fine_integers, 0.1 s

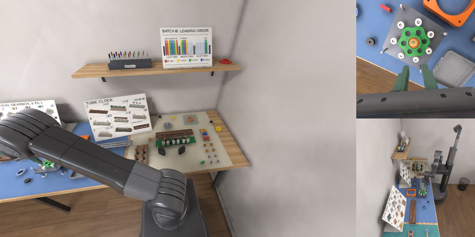R 346 647 137, 0 0 -100, 56 -83 0, 26. Base. Head -9 41. Camera -86 -9 723, 74 -11 -66, -15 -99 0
34615,64741,13736,30051,9156,28,2620,0,0,0,-1492,7221

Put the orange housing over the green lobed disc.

34649,64828,15603,30324,8161,15,2620,-1,-1,0,-1490,7221
